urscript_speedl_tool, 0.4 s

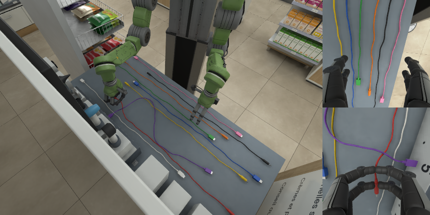R -229 766 511, 0 100 0, -55 0 -84, 0, tips 19 -7 131, 18 5 130, -18 10 129, -18 -10 129. L 214 753 444, 0 100 0, 62 0 78, 126, tips 18 74 147, 18 -74 147, -18 -74 147, -18 74 147. Base. Camera 821, 0 85 52, 100 -1 0

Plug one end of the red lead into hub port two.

speedl(in_tool([0.115, 0.025, -0.032, -0.01, -0.01, -0.71]), a=5) # right
rq_move(255) # right
set_thumb([0.000, 0.000, 0.000]) # right
set_index([0.000, 0.000, 0.000]) # right
set_middle([0.000, -0.004, 0.001]) # right
set_ring([0.000, 0.000, 0.000]) # right
speedl(in_tool([0.000, 0.000, 0.000, 0.00, 0.00, 0.00]), a=5) # left
rq_move(0) # left
set_thumb([0.000, 0.000, 0.000]) # left
set_index([0.000, 0.000, 0.000]) # left
set_middle([0.000, 0.000, 0.000]) # left
set_ring([0.000, 0.000, 0.000]) # left
set_base([0.000, 0.000, 0.000])
